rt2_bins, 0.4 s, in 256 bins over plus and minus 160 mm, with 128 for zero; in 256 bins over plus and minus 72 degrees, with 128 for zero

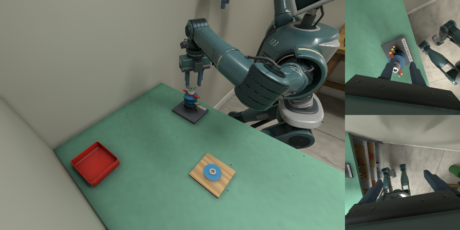R 373 -185 336, 0 0 -100, 0 -100 0, 110. L 385 283 137, 0 1 -100, -81 -58 0, 40. Base. Camera 231 841 521, 30 -65 -70, -92 -39 -3

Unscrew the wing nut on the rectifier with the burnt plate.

0 128 128 128 128 128 128 0 108 154 128 128 128 118 161 128 128 128
